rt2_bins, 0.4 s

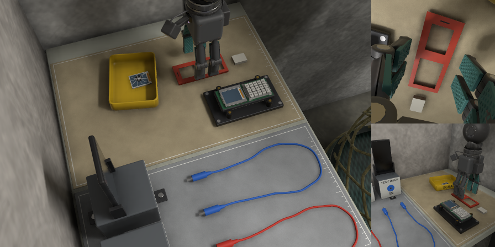R 720 -83 44, 0 1 -100, 31 -95 -1, 64. Base. Camera 747 419 656, 1 -49 -87, -100 0 -1

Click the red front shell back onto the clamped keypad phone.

0 128 128 125 128 128 126 109 128 128 128
